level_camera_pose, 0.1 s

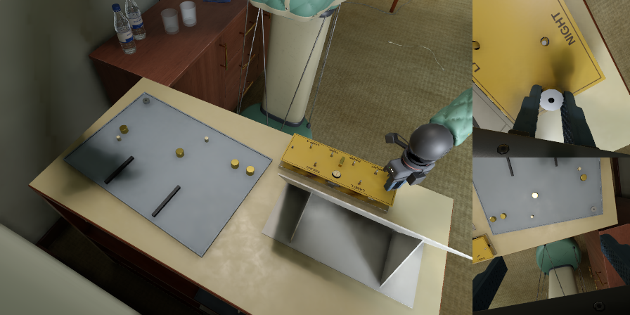R -221 296 664, 0 100 0, -85 0 53, 110. L 469 775 448, 0 100 0, 96 0 27, 24. Camera 1660, 1 82 58, 100 -1 0
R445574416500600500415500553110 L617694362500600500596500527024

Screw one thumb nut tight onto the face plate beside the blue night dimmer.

L617694362500600500596500526035
